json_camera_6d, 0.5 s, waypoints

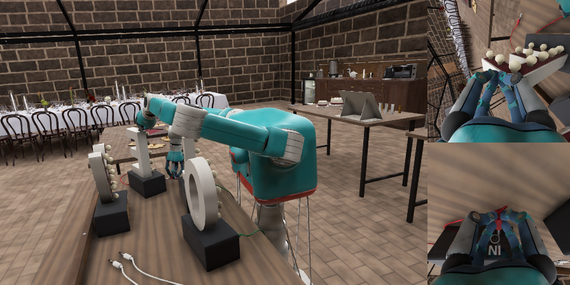R -195 162 1328, -6 99 16, -9 15 -98, 12, tips 0 -12 123, 12 0 122, 0 14 123, -14 0 123. L -321 -68 1191, -45 39 81, 84 49 23, 0, tips 0 5 124, 6 0 123, 0 -6 124, -5 0 123. Base. Camera 546, -8 -96 -27
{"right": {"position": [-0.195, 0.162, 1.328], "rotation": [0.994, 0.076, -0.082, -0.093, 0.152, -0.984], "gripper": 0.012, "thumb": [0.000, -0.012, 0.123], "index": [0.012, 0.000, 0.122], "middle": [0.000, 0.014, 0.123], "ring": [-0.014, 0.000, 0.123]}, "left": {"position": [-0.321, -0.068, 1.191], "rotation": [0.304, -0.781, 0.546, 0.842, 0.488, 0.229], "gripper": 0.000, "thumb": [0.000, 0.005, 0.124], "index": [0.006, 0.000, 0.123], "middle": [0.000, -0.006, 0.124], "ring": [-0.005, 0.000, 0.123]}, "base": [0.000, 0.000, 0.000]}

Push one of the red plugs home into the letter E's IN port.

{"right": {"position": [-0.193, 0.162, 1.329], "rotation": [0.994, 0.074, -0.083, -0.094, 0.152, -0.984], "gripper": 0.000, "thumb": [-0.002, -0.001, 0.117], "index": [0.000, 0.007, 0.116], "middle": [-0.007, -0.013, 0.105], "ring": [0.012, 0.006, 0.105]}, "left": {"position": [-0.318, -0.050, 1.195], "rotation": [0.285, -0.783, 0.553, 0.857, 0.466, 0.218], "gripper": 0.000, "thumb": [0.000, -0.013, 0.111], "index": [-0.018, 0.000, 0.105], "middle": [0.000, 0.021, 0.104], "ring": [0.018, 0.000, 0.106]}, "base": [0.000, 0.000, 0.000]}
